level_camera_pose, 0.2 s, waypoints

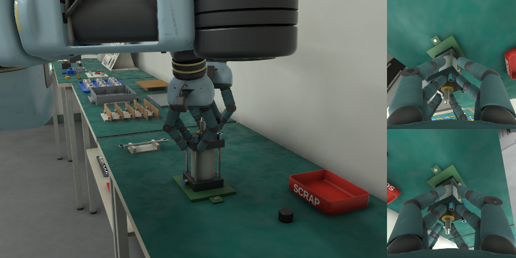R 0 232 692, 5 98 21, -98 1 19, 17, tips 19 -17 131, 19 17 131, -19 16 131, -19 -17 131. L 37 232 797, -5 97 -22, 98 1 -19, 17, tips 18 16 131, 19 -17 131, -19 -16 131, -19 16 131. Base. Camera 359, 0 29 96, 100 1 0
R500558423505598521402501519017t500500500i500500500m500500500r500500500 L509558449495597478598501481017t500500500i500500500m500500500r500500500 B500500500

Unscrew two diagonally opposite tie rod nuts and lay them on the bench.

R497558425517597514434501575017 L512558448482597485567500425017r500501500
